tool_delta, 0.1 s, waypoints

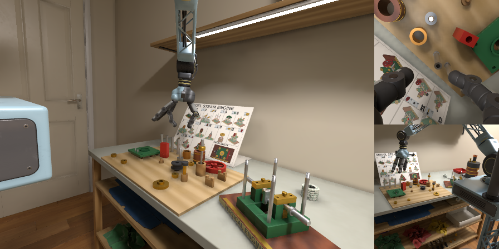R -26 125 880, -5 100 0, -100 -5 3, 49, tips 0 -45 176, 30 124 157, 0 27 178, -30 121 160. Camera 1096, 1 15 99, 100 -5 0

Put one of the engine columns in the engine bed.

R484507530500500494483t500515500i500500500m500497500r500504496
